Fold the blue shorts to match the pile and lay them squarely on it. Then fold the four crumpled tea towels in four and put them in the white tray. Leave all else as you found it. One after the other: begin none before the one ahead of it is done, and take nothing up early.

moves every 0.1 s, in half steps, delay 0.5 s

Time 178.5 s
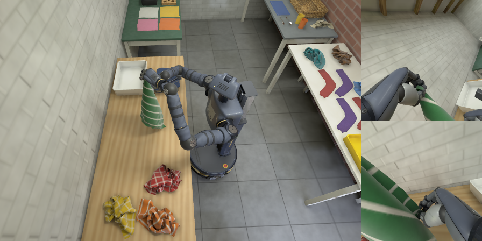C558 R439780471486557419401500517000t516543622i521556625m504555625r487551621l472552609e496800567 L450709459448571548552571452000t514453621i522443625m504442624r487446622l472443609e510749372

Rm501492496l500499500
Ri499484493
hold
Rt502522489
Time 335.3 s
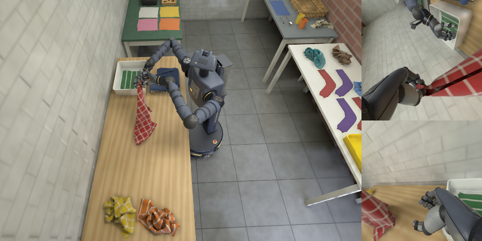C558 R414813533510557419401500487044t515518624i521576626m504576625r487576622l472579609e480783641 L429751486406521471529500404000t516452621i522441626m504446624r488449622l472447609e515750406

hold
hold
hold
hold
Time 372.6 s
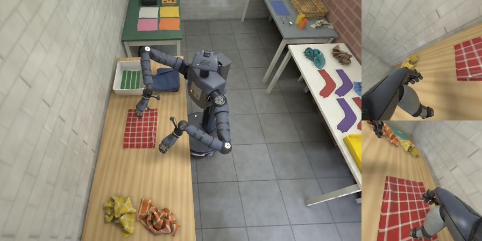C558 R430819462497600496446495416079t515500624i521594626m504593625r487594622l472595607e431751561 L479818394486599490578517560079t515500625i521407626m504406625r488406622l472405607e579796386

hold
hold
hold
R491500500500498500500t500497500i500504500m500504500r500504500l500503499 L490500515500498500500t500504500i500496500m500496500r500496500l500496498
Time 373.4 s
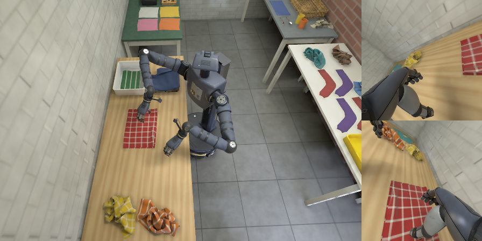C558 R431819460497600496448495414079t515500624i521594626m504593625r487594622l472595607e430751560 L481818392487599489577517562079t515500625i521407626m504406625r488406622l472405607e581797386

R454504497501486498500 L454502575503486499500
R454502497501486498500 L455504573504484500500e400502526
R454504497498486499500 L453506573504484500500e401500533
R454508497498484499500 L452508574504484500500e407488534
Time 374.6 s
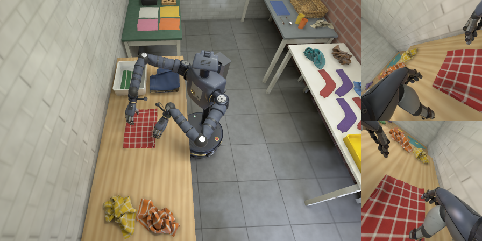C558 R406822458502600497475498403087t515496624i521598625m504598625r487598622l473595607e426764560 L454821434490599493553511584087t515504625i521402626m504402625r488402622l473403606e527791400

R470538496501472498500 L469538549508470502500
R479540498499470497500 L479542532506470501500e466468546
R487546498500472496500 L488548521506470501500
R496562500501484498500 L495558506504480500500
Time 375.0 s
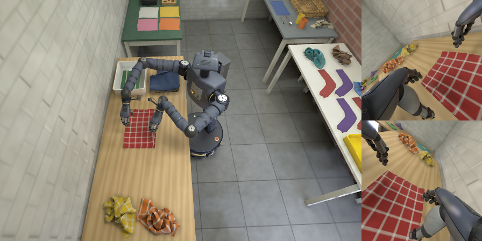C558 R397826457505600498490498401087t515496624i521598625m504598625r487598622l473595607e424773555 L446826448491599495539508592087t515504625i521402626m504402625r488402622l473403606e511786414

R500576500500494500500e501536485 L499576502503494499500
R500568500e500530491 L498568499
R500548500e504522497 L502550501
R500524500 L502524501
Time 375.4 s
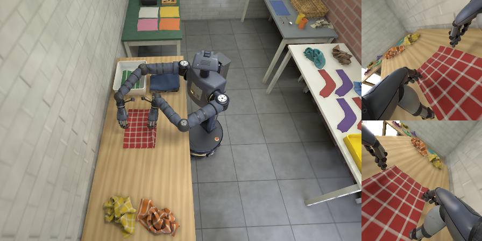C558 R391834457508600499511498401087t515496624i521598625m504598625r487598622l473595607e424783545 L439834457491600498517503598087t515504625i521403626m504402625r488402622l473403606e503785425

hold
hold
R500500500 L500500500
hold
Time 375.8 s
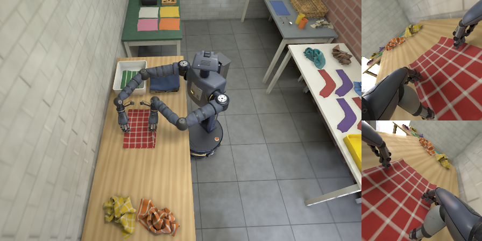C558 R391849456509600500516498401087t515496624i521598625m504598625r487598622l473595607e425789543 L439849457492600500511501599087t515504625i521403626m504402625r488402622l473403606e503793427

R501502503 L502502505
R501504503 L501504507
R501504503 L502504505
L499504502
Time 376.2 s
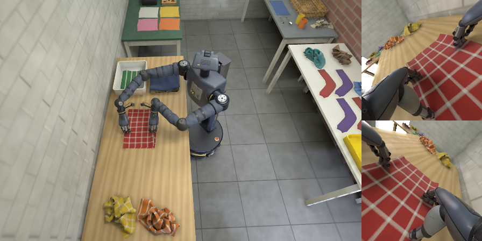C558 R391851456509600500516498401087t515496624i521598625m504598625r487598622l473595607e425790543 L439850457491600500511501599087t515504625i521403626m504402625r488402622l473403606e503793427

R502504501 L500504500
hold
R500504500 L500502500
Rt500503500i500497500m500496500r500497500l499501500 L500502500t500497500i500503500m500503500r500503500l500501500
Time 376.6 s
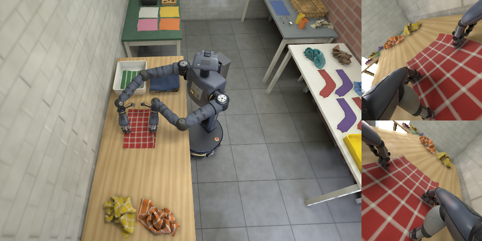C558 R391851457509600500516498401087t515496624i521598625m504598625r487598622l473595607e425790543 L439851459491600500512501599087t515504625i521403626m504402625r488402622l473403606e502794428

R500504500t500511502i500496501m500497501r500495500l499499501 L500504500t500490502i499505501r500505500l500503501
Rt501521501i500490501m500494500r500495500 Lt501478501i499510501m500506500r500505500
R500504500t501526500i500488501m500492500r500496500l500498501 Lt501469500i499515501m500509500r500504500l499500500
R500508500t501519500i500491501m500494500
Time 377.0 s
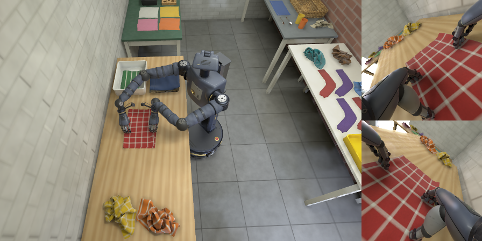C558 R391852457509600500516498401087t515496624i521598625m504598625r487598622l473595607e425791544 L439852459491600500511501599087t515505625i521403626m504402625r488402622l473403606e502794428

R501508498t500510499i500495500m500494500r500494500l500496501 Lt501483498m500506500r500505500l499501500
Rt500504499i500495499m500492500r500489500l500491501 Lt500489496i500510497m500513499r500511500l499508501
Rt500500499i500497499m500494500l500491501 Lt500494497i501511497m500516499r500519500l500516500
R500508500i500498499m500494500r500491500l500492500 L499506497t499500499i501507498m500512499r500517500l499513499
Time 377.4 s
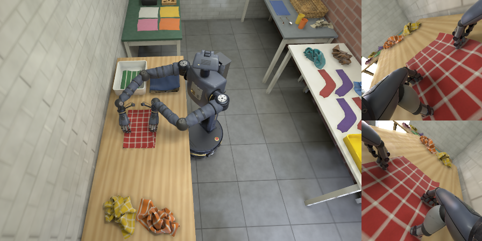C558 R391852457509600500516498401059t516515625i521586627m504591625r487592622l472592608e425791543 L439852459491600500512501599057t516484626i520416627m504410625r488408622l473409609e502794428

R500508500t499500499i500498499m500494500r500493500l500494500 Lt499504501m500506500r500512500l500509498
Rt499500500m500495500 Lt499505501i500500501m500503501r500507500l499504499
R500510500t499499500l500497500 L499506502t499505501
Rr500498500l500498500 Li500500501l500502500
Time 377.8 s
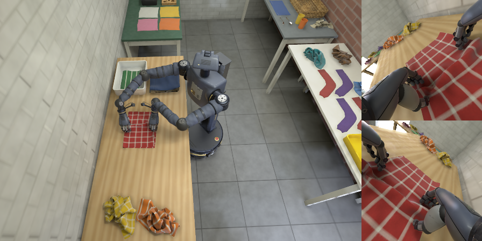C558 R391852457509600500516499401049t516519624i521581626m504585625r487583622l472584609e425791543 L439852459491600500512501599032t516470623i520427625m504421625r488418622l473419611e503795428

Rm500498500l500498500 Lm500502500r500502500l500502500
Lt500503501
Rt500496501i500503501m500501501r500503500l500503501 Lt500508501i500495500m500497500r499495501l500496501
Rt500490501i500508501m500507501r500511500l501508500 Lt500517501i500487500m500488501r499484501l500486501
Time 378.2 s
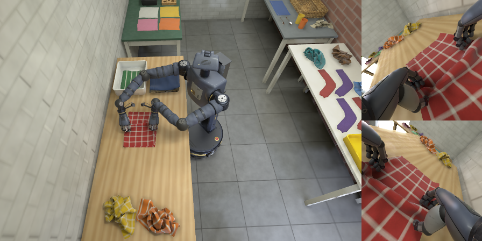C558 R391852457509600499516498401047t516518624i521579625m504581625r487576622l472578609e425791543 L439852458491600499511502599031t515474623i521429625m504426625r488432622l472429609e503795428

Rt500485500i500511500m500511500r500514500l500515499 Lt500522501i500482500m500483501r500477500l499479499
Rt499485500i500509499m500511500r500513499l501511499 Lt500522501i500485500m500483501r500480499l501484498
R499510502t499487499m500509500 Lt500519500m500487500r501485498
Rt499490499i500502500m500506500l500503499 Lt500514499m500490500r500495499l501496499
Rm499505500 Lr500499500
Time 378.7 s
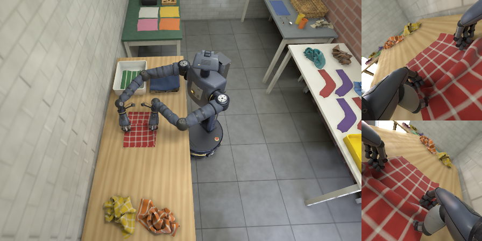C558 R391852457509600499516498401054t516514625i521584626m504583625r487581622l473582610e425791543 L439852458491600499511502599045t515481624i521420626m504421625r487424623l472421611e502795428

Rt500499500i500499500m499502500r500496500l499498501 Lt500500499i500503500m500501500r500505500l500501500
Rt501513501i500493500m500496501r500493500l500494501 Lt500495500m500504500
Rt501526500i500488500m500492500 Lt500494500r500504500
Rt502535498i500484500m500490500 Lt500491501i500502500m500503500r500505500l499501500
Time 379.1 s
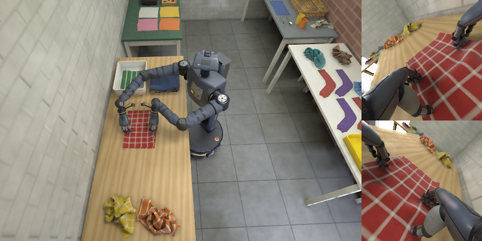C558 R391852457509600500516498401075t515501624i521591625m504591625r487591621l473591608e425791543 L439852459491600500512501599075t515499625i521409626m504408625r488406621l473409608e502795428

R500510500i500487499m500490499r500497500l500497500 Lt500480500i500509500m500506500r500505500l499501500
Rt501515497i500490499m500490500r500491500l500491500 Lt501470498i499514499m500508500l499501499
Rt500504499i500493499m500490500r500489500l499491501 Lt501470497i499514499m500509500r500503500l499500499
R499508502t499494501i500499500m500495501r500494500l500494500 Lt501477496i500512498m500511499r500508500l499504498
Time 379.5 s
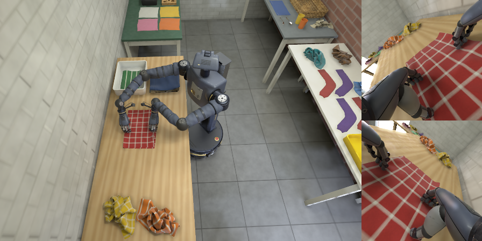C558 R391852457509600500516498401059t515511625i521583625m504588625r487585621l473587609e425791543 L439852459491600499512502599074t516499624i521412626m504409625r488411621l474413610e502795428

Rt499484502i500508501m500503501r500504500l500503500 Lt500492498i500508499m500511499r500512500l499508498
Rt499478502i500514501m500508501r500510500l501508500 Lt499501501m500510500r500512500l499510498
Rt499479501m500509501 Lt499506502i500501501r500509500l499507499
Rt499482501i500507500m500508501l500505500 L500506500t499506502m500504501r500507500l500505500
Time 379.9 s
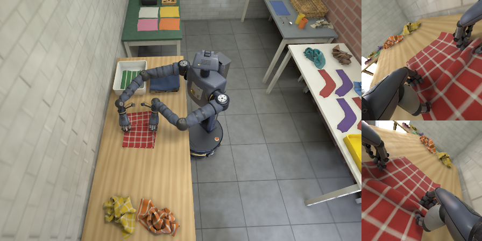C558 R392852457509600499516498401027t517533622i521571625m504578624r487577621l472579609e425791543 L439852459491600500512501599040t516475623i520424625m504415625r488416621l474418611e503795428

Rt499485500m500505501 Lt499505501r500505500l500504500
Rt499489500m500504501 Lt499505501m500502501r500504500l500503500
Rt499500500i500497500m500498501r500497500l500497500
Rt501514500i500495500m500498500r500494500l500494500 Lt500507502i500497501m500499501r500498501l500497500
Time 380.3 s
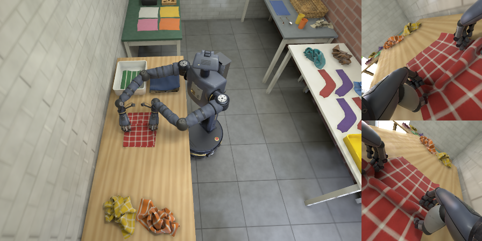C558 R392852457509600499516498401051t516517624i521582625m504582625r487584621l473585610e425791543 L439852458491600499511502599025t516469622i520432624m504426624r488428621l472428609e502795428

Rt501526498i500490500m500495500r500495500 L499508502t500512502i500492501m500495501r500490501l500491500
R499512502t502534495i500487499m500492499 Lt500515501i500488500m500492500r500485500l501488500
Ri500488498m500491499r500496500l500497500 Lt500515501m500491501r500489500l501490500
Rt501512498m500491500r500492500l500493500 Lt499514500m499492500r500492499l500493500
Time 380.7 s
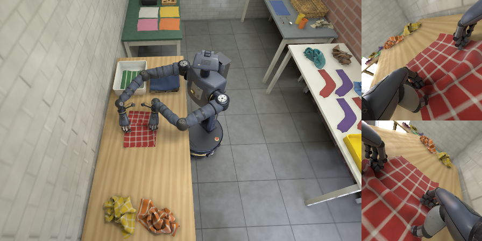C558 R391852457509600499516498401064t515505624i521583625m504585625r487584621l472585610e425791543 L439852458491600499511502599028t515472623i521431625m504428625r488434621l472432609e503795428

Rt500499501i500496500m500492501r500490500l500490500 L499508502t499513500r500497500
Rt499493503i500499501r500492500l500492500 Lt499512500m499495500
Rt499493502r500494500l500494500 Lt499510500m500496501l500499500
Rt499494502m500497501r500495500l500496500
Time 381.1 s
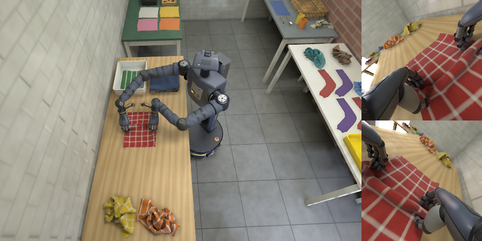C558 R392852457509600499516498401021t516538620i521569624m504577624r487578621l472580609e425791543 L439852458491600499511502599046t516481624i521420625m504421625r488420622l473419609e503795428

Ri500501500 Lt500498501i500503500m500502501r500504500l500503500
Rt500494501i500503500m500500501r500501500l500501500 Lt500494501m500504501
Rt500489502i500507501m500504501r500508500l500508500
Rt499486502i500509501m500507501r500511500l500512500 Lm500504500
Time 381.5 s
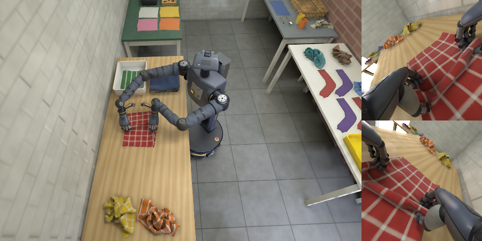C558 R392852457509600499516497401022t516532622i521567625m504572624r487568621l472570610e425791544 L439852459491600500511501599058t515491624i521419625m504417625r488418622l472417609e503795428

Rt499486501r500510500 Lt500495500
Rt499487501i500504500m499507501
R499510502t499488500 Lt500495500
Rt499490500m499505501 Li500502500r500503500l500503500
